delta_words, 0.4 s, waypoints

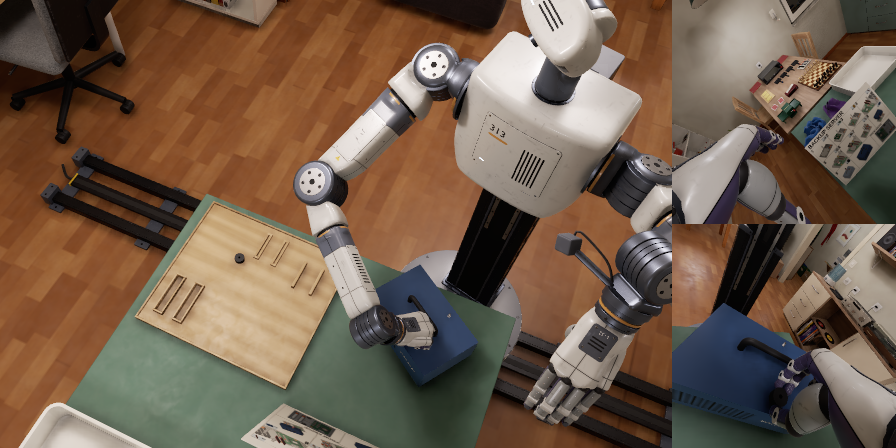R 204 1372 523, 5 100 1, 94 -5 34, 20, tips 15 29 124, 24 65 126, 6 64 125, -10 40 66, -21 39 60. L 337 885 283, 0 100 0, 62 0 79, 96, tips 15 12 123, 21 -106 124, 4 -106 125, -13 -107 122, -28 -104 102. Base. Camera 1487, 2 86 51, 100 -3 0

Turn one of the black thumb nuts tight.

R left 1 down 1 away 3 cw 35 close 18t501517495i499491496m500492496r500500497l501500497 L left 1 up 1 away 2 B500500500
